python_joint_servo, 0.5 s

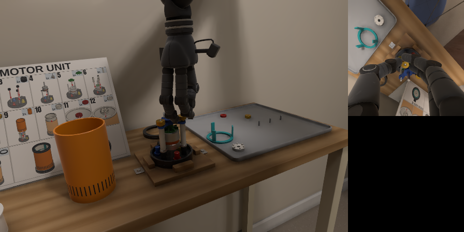R joints 92 27 -114 128 -70 -12 80, 517 -71 136, 0 0 -100, -31 95 0, 7, tips 0 -21 175, 15 -2 172, -15 19 178. Torso joints 893. Base. Camera 163 308 307, 68 -66 -32, -71 -70 -7
arm.servo_j([1.613, 0.472, -1.998, 2.238, -1.226, -0.217, 1.403])
arm.gripper.move(0.007)
arm.move_thumb(0.000, -0.021, 0.175)
arm.move_index(0.015, -0.002, 0.172)
arm.move_middle(-0.015, 0.019, 0.178)
torso.move(0.893)
base.move(0.000, 0.000, 0.000)

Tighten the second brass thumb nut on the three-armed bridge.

arm.servo_j([1.643, 0.471, -2.037, 2.235, -1.188, -0.209, 0.503])
arm.move_thumb(0.000, -0.020, 0.174)
arm.move_middle(-0.015, 0.020, 0.178)
